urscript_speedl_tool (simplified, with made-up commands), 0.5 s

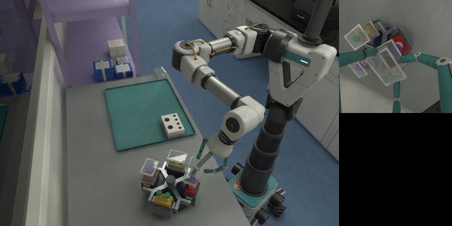R 126 803 589, -30 95 11, 17 16 -97, 62, tips 0 -47 199, 14 8 195, -42 28 200. Base. Camera 1054, 1 66 75, 100 -1 0

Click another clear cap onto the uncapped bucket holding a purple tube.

speedl(in_tool([0.004, -0.002, 0.016, -0.09, 0.09, 0.02]), a=5)
rq_move(187)
set_thumb([0.000, 0.000, 0.000])
set_index([0.000, 0.000, 0.000])
set_middle([0.000, 0.000, 0.000])
set_base([0.000, 0.000, 0.000])
